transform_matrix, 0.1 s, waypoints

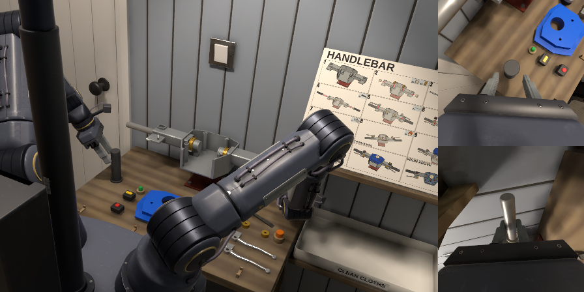R 634 -259 140, 90 41 -16, -18 0 -98, 21. L 487 293 101, 25 -43 -87, -87 -49 0, 52. Base. Camera -473 -458 850, 81 31 -50, 40 -91 9
right matrix: 0.405 -0.177 0.897 0.634 -0.911 0.002 0.412 -0.259 -0.075 -0.984 -0.160 0.140; gripper: 0.021
left matrix: 0.427 -0.870 0.246 0.487 -0.758 -0.493 -0.428 0.293 0.494 -0.004 -0.870 0.101; gripper: 0.052
base: 0.000 0.000 0.000

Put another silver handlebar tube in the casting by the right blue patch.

right matrix: 0.410 -0.180 0.894 0.634 -0.909 -0.001 0.417 -0.254 -0.074 -0.984 -0.164 0.142; gripper: 0.000
left matrix: 0.432 -0.867 0.248 0.487 -0.754 -0.499 -0.428 0.293 0.495 -0.002 -0.869 0.102
base: -0.001 0.000 -0.001
